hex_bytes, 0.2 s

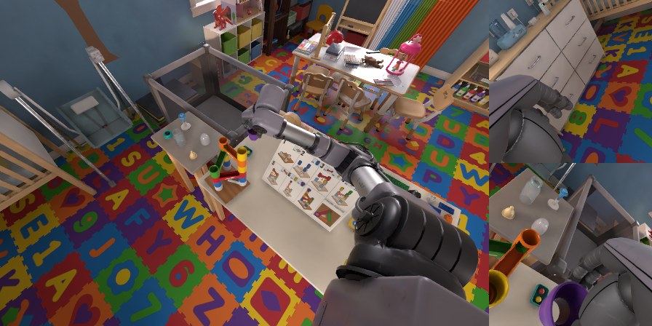R 37 567 514, 20 98 -1, -62 13 77, 48, tips 15 13 124, 23 75 125, 5 76 125, -12 42 56, -28 40 52. L -321 762 -290, -7 100 5, 98 6 17, 96, tips 15 12 123, 26 -105 124, 5 -106 125, -16 -106 122, -40 -102 103. Base. Head -56 58. Camera 924, 0 84 54, 100 0 0

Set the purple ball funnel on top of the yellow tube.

90F76E5E97CB7AB654A90800800800800800800800800800800800800800800800800800800800800800000800800800800800800800800800800800800800800800800800800800800
